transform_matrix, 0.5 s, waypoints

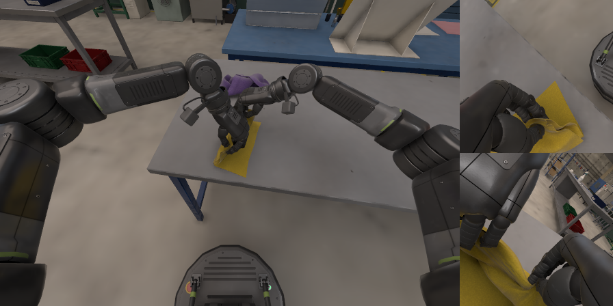R 574 -50 67, 7 21 -97, 31 92 23, 0, tips 6 51 119, 18 47 123, 3 60 127, -12 48 122, -28 51 110. L 453 6 65, 7 21 -97, 31 92 22, 0, tips 14 -46 122, 26 -54 125, 5 -56 125, -13 -50 121, -28 -52 109. Base. Head 0 46. Camera 148 -1 463, 58 0 -82, 0 -100 0
right matrix: -0.948 0.310 0.071 0.574 0.318 0.924 0.214 -0.050 0.001 0.226 -0.974 0.067; gripper: 0.000; thumb: 0.006 0.051 0.119; index: 0.018 0.047 0.123; middle: 0.003 0.060 0.127; ring: -0.012 0.048 0.122; little: -0.028 0.051 0.110
left matrix: -0.947 0.311 0.073 0.453 0.320 0.923 0.212 0.006 -0.002 0.224 -0.975 0.065; gripper: 0.000; thumb: 0.014 -0.046 0.122; index: 0.026 -0.054 0.125; middle: 0.005 -0.056 0.125; ring: -0.013 -0.050 0.121; little: -0.028 -0.052 0.109
base: 0.000 0.000 0.000
head: -0.001 0.800

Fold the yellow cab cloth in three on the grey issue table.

right matrix: -0.946 0.311 0.090 0.566 0.324 0.906 0.273 -0.079 0.004 0.287 -0.958 0.041; thumb: 0.019 0.072 0.107; index: 0.019 0.036 0.117; middle: 0.004 0.046 0.120; little: -0.028 0.052 0.110
left matrix: -0.946 0.311 0.090 0.445 0.324 0.906 0.272 -0.022 0.003 0.286 -0.958 0.040; thumb: 0.019 -0.074 0.106; index: 0.020 -0.039 0.117; middle: 0.004 -0.046 0.120; ring: -0.011 -0.046 0.119; little: -0.028 -0.053 0.109
